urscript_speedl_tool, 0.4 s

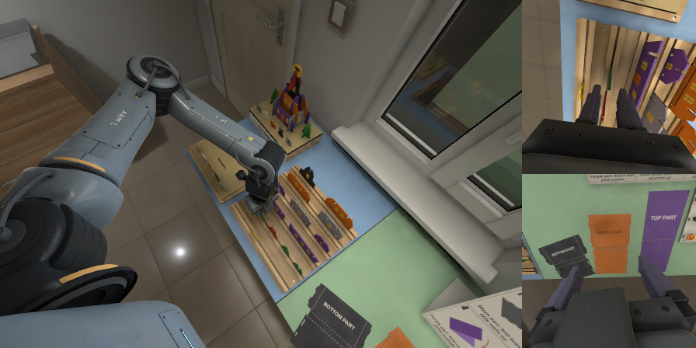R 415 582 -205, 0 100 0, 68 0 -74, 94. L 0 728 240, 0 100 0, 83 0 56, 28. Base. Head 47 63. Camera 836, 0 89 46, 100 0 0

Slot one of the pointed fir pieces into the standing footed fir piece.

speedl(in_tool([0.000, 0.000, 0.000, 0.00, 0.00, 0.00]), a=5) # right
rq_move(0) # right
speedl(in_tool([0.000, 0.000, 0.043, -0.02, -0.01, -0.02]), a=5) # left
rq_move(179) # left
set_base([0.000, 0.000, 0.000])
set_head([0.00, 0.00])
